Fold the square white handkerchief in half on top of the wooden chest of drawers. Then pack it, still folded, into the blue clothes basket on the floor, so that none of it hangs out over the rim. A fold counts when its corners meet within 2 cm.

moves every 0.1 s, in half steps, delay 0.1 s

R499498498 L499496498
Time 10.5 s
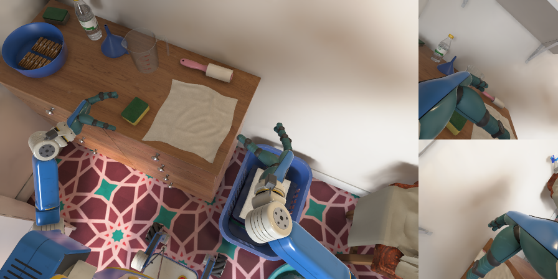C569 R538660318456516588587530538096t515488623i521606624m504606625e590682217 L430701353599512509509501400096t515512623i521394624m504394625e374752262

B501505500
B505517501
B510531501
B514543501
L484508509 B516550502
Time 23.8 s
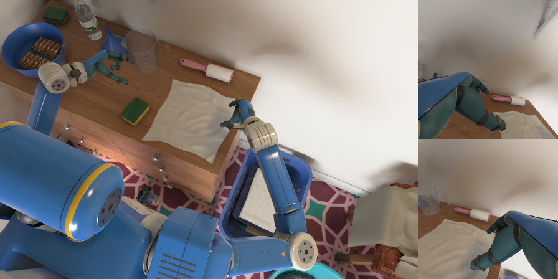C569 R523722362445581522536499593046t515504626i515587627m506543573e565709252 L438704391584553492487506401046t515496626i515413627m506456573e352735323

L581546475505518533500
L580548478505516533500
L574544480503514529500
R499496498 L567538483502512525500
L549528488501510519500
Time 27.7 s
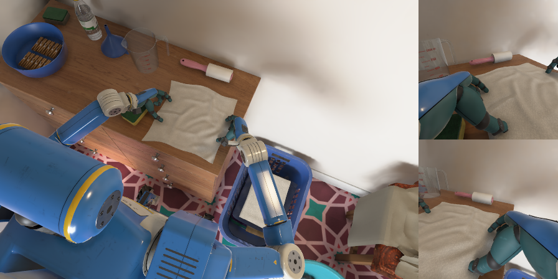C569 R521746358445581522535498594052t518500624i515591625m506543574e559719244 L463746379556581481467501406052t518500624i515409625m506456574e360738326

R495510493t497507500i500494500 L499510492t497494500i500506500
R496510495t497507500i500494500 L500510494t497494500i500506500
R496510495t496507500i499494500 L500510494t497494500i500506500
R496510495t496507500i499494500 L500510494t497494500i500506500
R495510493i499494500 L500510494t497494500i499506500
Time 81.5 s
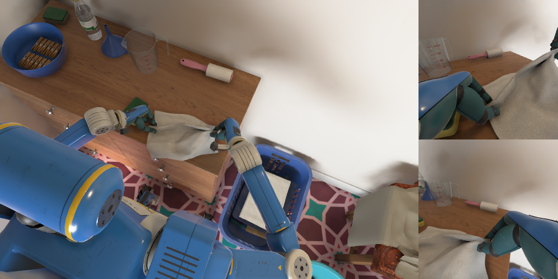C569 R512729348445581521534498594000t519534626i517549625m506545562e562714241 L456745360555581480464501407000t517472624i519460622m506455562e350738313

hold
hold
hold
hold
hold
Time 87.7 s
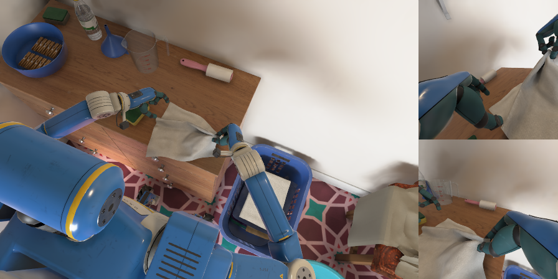C569 R514729343445581521534498594000t519534626i517549625m506545562e563712235 L461730372543590503436533431036t515488625i515418626m506456574e352729333

L496490495526528511500
L494492492526530511500
L494494492526530511500
L494494492525530509500
L494492492524530512500
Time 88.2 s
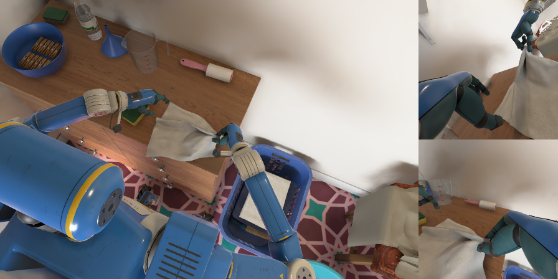C569 R514729343445581521534498594000t519534626i517549625m506545562e563712235 L460728371537592515419540458036t515488625i515418626m506456574e346720338

L494494492524530512500
L494492492526528511500
L494494492526528511500
L496492491524530512500
L495494489524532512500
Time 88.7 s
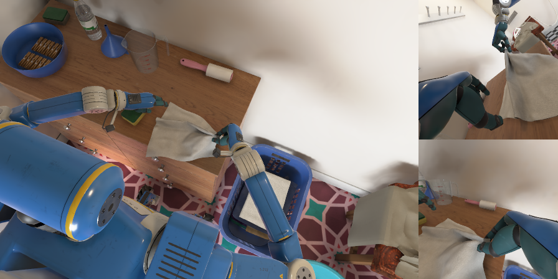C569 R514729343445581521534498594000t519534626i517549625m506545562e563712235 L459727370533591526408537488036t515488625i515418626m506456574e341710342

L495494489522532510500
L495494487518532512500
L495494487517532515500
L495494487517534515500
L495496487515534515500
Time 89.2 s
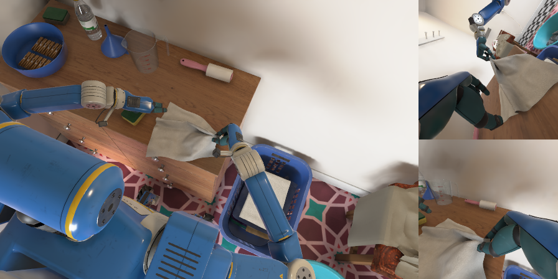C569 R514729343445581521534498594000t519534626i517549625m506545562e563712235 L458726367532589533406526520036t515488625i515418626m506456574e339698348

L495496489515534515500
L496498491515534515500
L497498493515536515500
L498498494514536514500
L500498496510536513500
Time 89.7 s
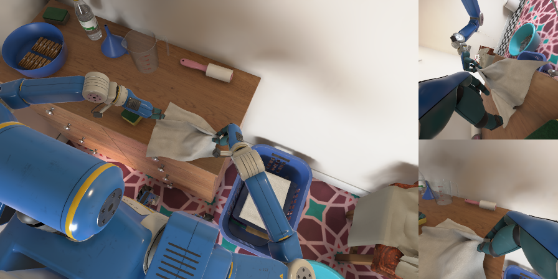C569 R514729343445581521534498594000t519534626i517549625m506545562e563712235 L457726366531588536414509550036t515488625i515418626m506456574e341690353

L502498495507538512500
L502500495505540511500
L500500496502540510500
L500500494500540511500
L500500494502538510500
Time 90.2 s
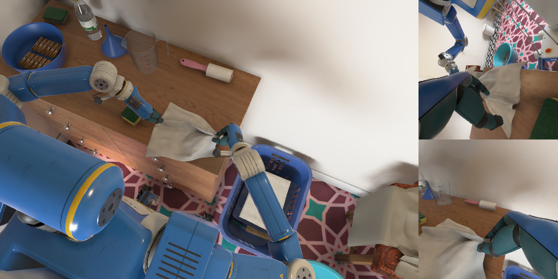C569 R514729344445581521534498594000t519534626i517549625m506545562e563712235 L458726364533590529435499576036t515488625i515418626m506456574e347690358

L502500495503538512500
L502502495502538510500
L502502495500540506500
L502504495500540504500
L503504497497540503500
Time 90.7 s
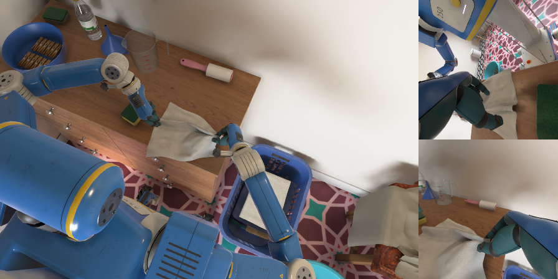C569 R514729344445581521534498594000t519534626i517549625m506545562e563712235 L458727363535592519464494593036t515488625i515418626m506456574e356691363

L503506497496540502500
L502506495496540502500
L502508495496540502500
L503508497496540502500
L503512497497540499500
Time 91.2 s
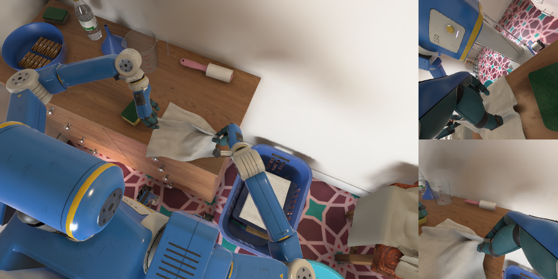C569 R514729343445581521534498594000t519534626i517549625m506545562e563711235 L459730362538593503499497600036t515488625i515418626m506456574e366694367

L503514497497540497500e534504510
L500514496496538495500
L501514497496534495500
L501510497498528496500
L501508497498520496500
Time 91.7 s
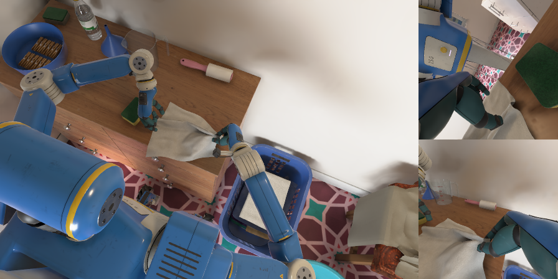C569 R514729343445581521534498594000t519534626i517549625m506545562e563711235 L460733361539591487531500595036t515488625i515418626m506456574e374696369

L499504498499512498500
hold
hold
L497508499t500504500i500497500
L496518500t500511500i500489500
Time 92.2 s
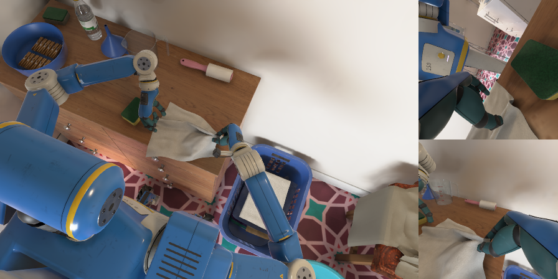C569 R514729343445581521534498594000t519534626i517549625m506545562e563711235 L460735360539591484538500593036t515488625i515418626m506456574e377696369

L496526500i500490500
L496528502
L498530501
L497530499
L497530499
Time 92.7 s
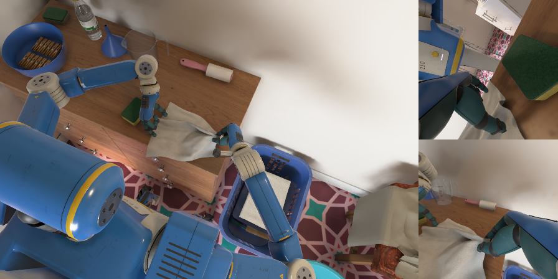C569 R514729343445581521534498594000t519535626i517549625m506545562e563711235 L460742361539591484538500593052t515499625i515408626m506456574e377699368

L497526499
L499516498
Li500501500
Lt502492501i501509501m500500498
Lt502484501i502516501m500500497
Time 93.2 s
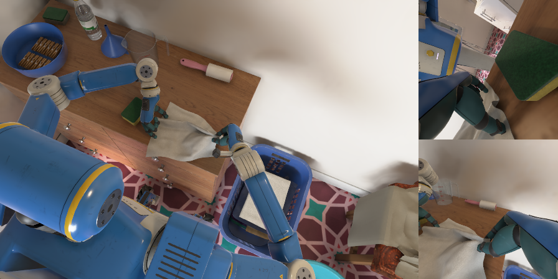C569 R513729343445581521534498594000t519535626i517549625m506545562e563711235 L459745361539591484538500593053t513500625i514408625m506456574e377701367

Lt502481500i502519500
L500508500t503472498i503528498m500500497
L502508504t505461491i505540490m500500497
L500508506t506459486i506542485m500500497
L500508506t505465485i506536484m500500497
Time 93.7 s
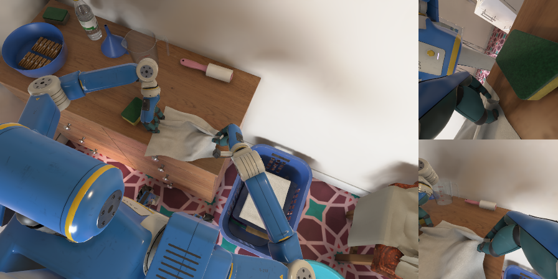C569 R514729343445581521534498594000t519535626i517549625m506545562e563711235 L460746361539591484538500593002t514466621i517441622m506456569e377701367

L500500504t504477489i503521490m500500497
L500500506m500500497
L502500506t504476488i503522489m500500497
L502502506t505473487i504524487m500500497
L502502506i504525486m500499498
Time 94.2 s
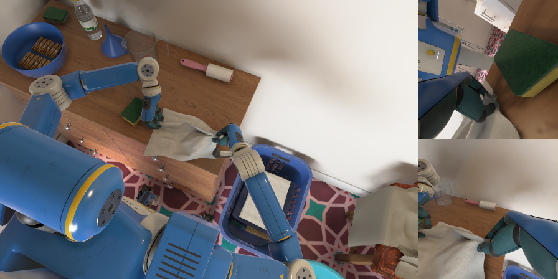C569 R514729343445581521534498594000t519535626i517549625m506545562e563711235 L460746362539591484538501593000t514460620i518447621m506456565e378701367

L503502507t506472486i505526486
L503502507t506471485i506528485m500499499
L501504508t506470484i506529484
L501504508t506469484i506529483
L503504507t506468483i506530482
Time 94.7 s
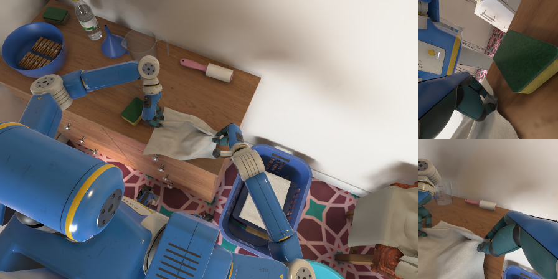C569 R514729343445581521534498594000t519535626i517549625m506545562e563711235 L461745363539591484538501593000t514460621i517448622m507455563e379701367

L503504507
L503504507t507467482i507531481
L501506508
L501506508
L500506506t508465481i507531481
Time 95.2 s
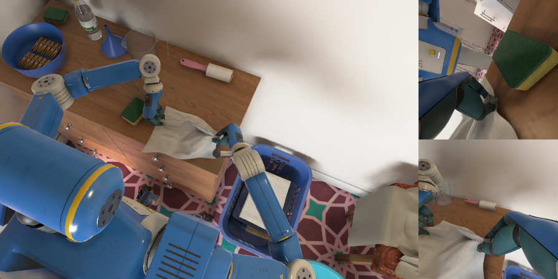C569 R514729343445581521534498594000t519535626i517549625m506545562e563711235 L461745365539591484538501593000t513461622i517448623m507455563e380701368

L503506507
L503506507
L503508507i507532480
L501508508t508464480
L501508508i507533479
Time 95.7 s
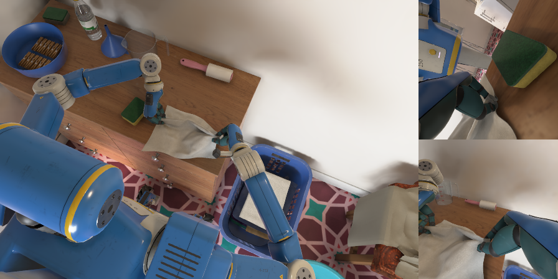C569 R514728343445581521534498594000t519535626i517549625m506545562e563711235 L462745366539591483538501593000t512461623i517448623m507455563e381701368

L502510510
L502510510
L502510510
L502510510
L502510510t508464479
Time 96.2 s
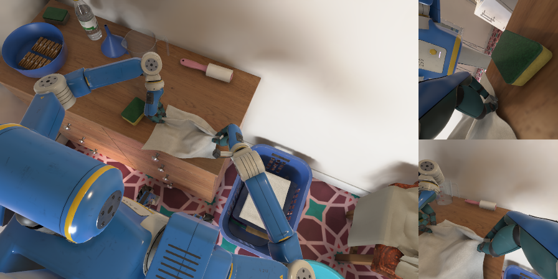C569 R514728343445581521534498594000t519535626i517549625m506545562e563711235 L463745367539591483538501593000t512460623i517448624m507455563e382701368

L501508508
hold
L500506504
hold
L500504504
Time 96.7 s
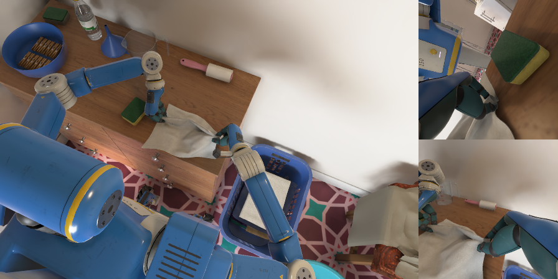C569 R514729343445581521534498594000t519535626i517549625m506545562e563711235 L463745368539591483538501593000t512460623i517448624m507455563e382701368

Li507533478
L499504503
hold
hold
hold
hold
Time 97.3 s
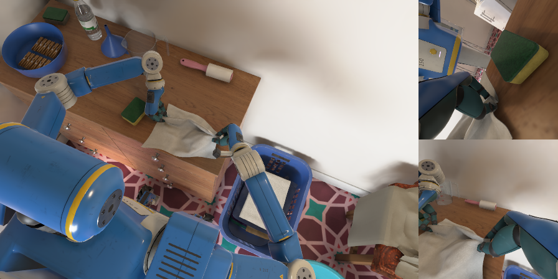C569 R514729343445581521534498594000t519535626i517549625m506545562e563711235 L463745368539591484538501593000t511459622i517449623m507455563e382700368

hold
Li507531479
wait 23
R498500496496500502500 L498496501
R496502491493500503500 L498490501
R493504483489500505500 L496490495e494490502
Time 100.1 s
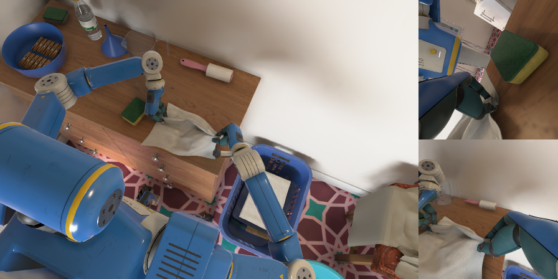C569 R514729343445581521534499594000t519535626i517549625m506545562e563711235 L463745368539591484538500593000t509459622i517451623m507455563e382700368

R490506476485500506500 L492492486t510471485i505526484
R488508472482500508500 L487494475t509477490i504520489m500499498
R490510470480500508500 L484496466t508484494i502514494
R490510472482500508500 L483496464t508485495i502513495m500500499
R491510473483500507500 L484496466m500500501
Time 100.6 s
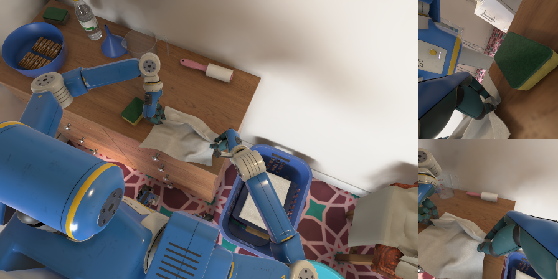C569 R512731337440580510534513593000t519535626i517549625m506545562e564709234 L461744364539591484538500593000t509459622i518450623m507454561e379700368

R492506480487498505500 L488496470
R495504487491498504500 L491496478t506483494m500500501
R497500493494500502500 L493498488i498513494
L496498495
hold
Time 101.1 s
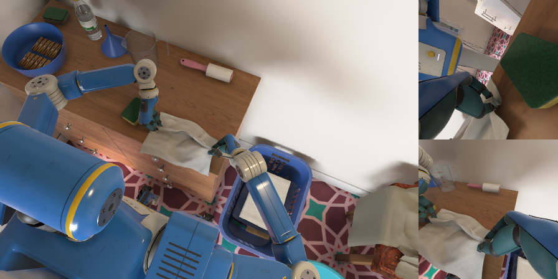C569 R510733333437578502532524592000t519535626i517549625m506545562e565708233 L458744358539591484537500593000t511459623i522451624m507454562e375701367

hold
L496486491507500497500
R498498501 L492476482513500495500t506493498i496508496m500501502
L490478480515500494500t505516503i495489502m500502507
L490488482511500495500t506536503i495466503m500501507
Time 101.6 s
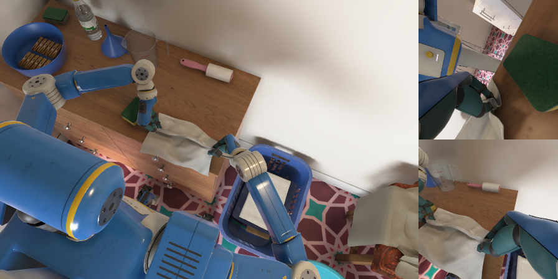C569 R510733333437577502533524591000t519535626i517549625m506545562e565708233 L458742357540591488537496593000t509456622i522452624m507455562e373700367

L489494479512500493500t508541502i496459501m500502508
L487496473514500492500t503531499i497466499m500500506
L486496467517500493500t500514499i498484498m500500505
L485494465517500493500
L488496472513500495500
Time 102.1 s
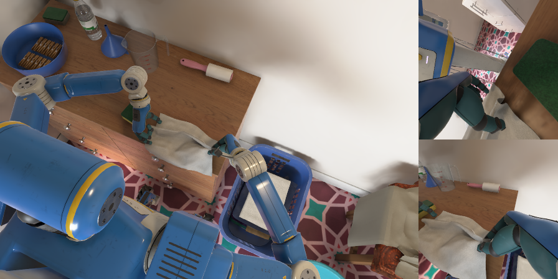C569 R510733333437577502533524591000t519535626i517549625m506545562e565708234 L456740352545589497537484592047t516496624i515411626m507457572e366699365

L490496482509500496500
L496498491
L498498494501500497500
hold
hold
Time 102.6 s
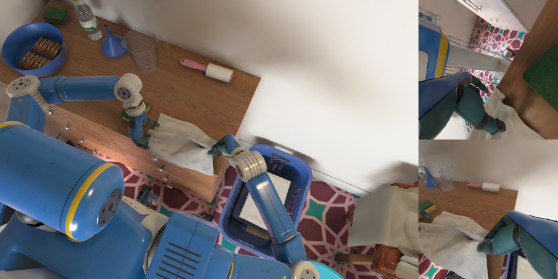C569 R510733333437578502533524591000t519535626i517549625m506545562e565708234 L454740348548587505536475590050t515498625i515409625m507456574e363698364

hold
hold
L497502499500502500500t500498500i500503500
L495508498498504501500t500496500i500505500
L494516496497506503500i500505500e503500503
L491520495496508502500t500496500
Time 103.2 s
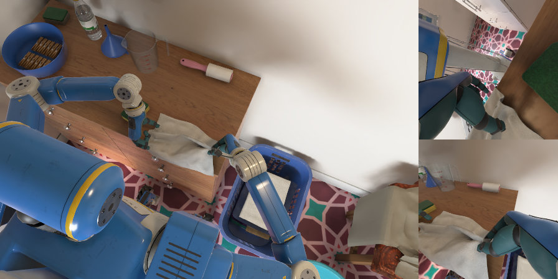C569 R510733333437578502533524591000t519535626i517549625m506545562e565708234 L454741347549587504537475589047t515496624i515411625m507456574e363699363

L492518497496506502500t500496500i500505500
L494514496498506501500t501484499i501516499m500500497
L498514501t500495500i500506500m500500499
L500516506t500502500i500496500m500500501
R499498498 L503516512i500492500m500500502
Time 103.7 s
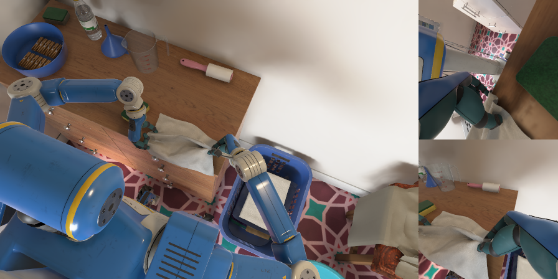C569 R510733333437578502533524591000t519535626i517549625m506545562e565708234 L452745346547588499542478588030t515484624i515421625m507456573e363700363

L505512511i500494500
Li500497500
L501502502
Lt502501500
Li500501500
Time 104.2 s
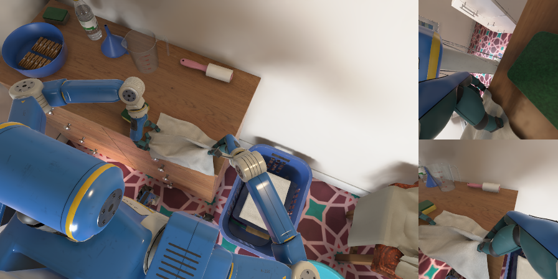C569 R510733333437578502533524591000t519535626i517549625m506545562e565708234 L453748348548588500542477588043t514492624i515412625m507456574e364701363

Lt502495500i501505500m500500499
L498502501t502482499i501518500m500500497
R497498497498500501500 L498504501t504467495i503533496
R495498493496500502500 L497504499t505456488i504545489m500500497
R495500493494500502500 L498504501t507460487i505544487m500500497
R498500496494500502500 L499506503t509466487i506545485m500500497
R499502498494500502500 L501506508499498503500t508477491i507543484m500500497
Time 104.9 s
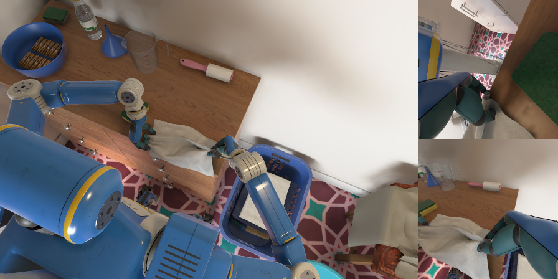C569 R509733331436577501532526591000t519535626i517549625m506545562e565708234 L452747346548588500542477588008t510463619i514423625m507456571e363701363

R497502499494500502500 L498506512t506487496i505541483m500500497
R497502499494500502500 L501504513t506490498i507540483m500500497
R497500497494500502500 L501504513t505491498i507541482m500500497
R497500497494500502500 L500504511t506490496m500500497
R497500497494500502500 L502504510t506489495i508540481
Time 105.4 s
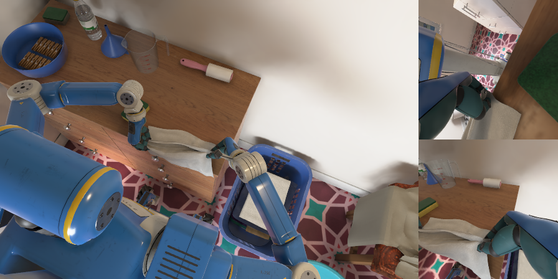C569 R509733330435576497532531590000t519535626i517549625m506545562e565707234 L452747344547588498543479588000t513446614i515432624m507456566e363701363

R497500499494500502500 L500504511t506489495i507540481m500499498
R497500499494500502500 L499504509i507540480
R497500497494500502500 L499504507t506488494i508540480
R496502495494500502500 L500504506t506486493i508541479
R496502495494498502500 L500504504t506485492
